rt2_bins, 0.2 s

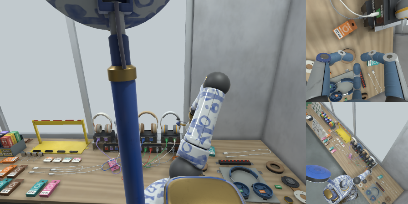R 544 -93 189, 26 7 -96, 69 -71 13, 21, tips 0 -18 133, 16 9 133, -16 9 133. Base. Camera -382 64 784, 94 8 -33, 7 -100 -4

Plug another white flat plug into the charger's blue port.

0 128 128 128 128 128 128 217 128 128 128 128 128 128 128 128 128 137 81 128
